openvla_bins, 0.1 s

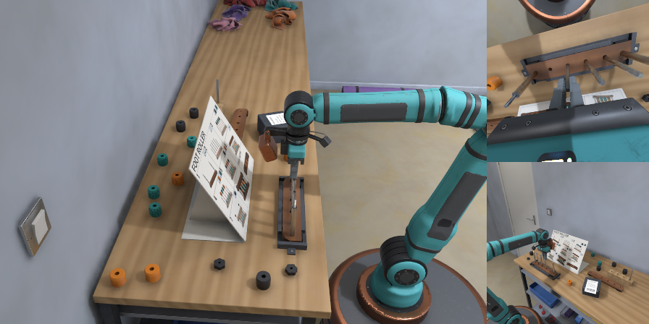R 155 34 1389, 0 81 59, -8 59 -81, 9. Base. Camera 1824, 0 -81 -58

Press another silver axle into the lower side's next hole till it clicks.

128 129 129 127 128 128 60 128 128 128
